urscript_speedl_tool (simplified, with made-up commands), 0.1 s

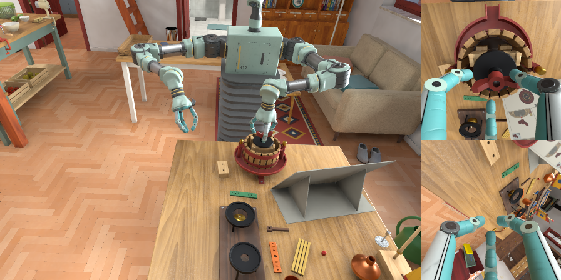R -80 681 963, 30 77 -57, 36 -64 -68, 24, tips 0 -20 146, 17 10 146, -17 10 147. L 271 735 1011, 1 100 3, 89 -2 45, 71, tips 0 44 147, 38 -22 146, -37 -21 146. Base. Camera 940, 2 61 79, 100 -3 0

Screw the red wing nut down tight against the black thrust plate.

right: speedl(in_tool([0.000, 0.000, 0.000, 0.00, 0.00, 0.00]), a=5)
right: rq_move(212)
right: set_thumb([0.000, 0.000, 0.000])
right: set_index([0.000, 0.000, 0.000])
right: set_middle([0.000, 0.000, 0.000])
left: speedl(in_tool([0.002, 0.011, 0.007, -0.01, -0.01, 0.70]), a=5)
left: rq_move(142)
left: set_thumb([0.000, -0.014, 0.000])
left: set_index([-0.021, 0.010, 0.000])
left: set_middle([0.021, 0.010, 0.000])
set_base([0.000, 0.000, 0.00])
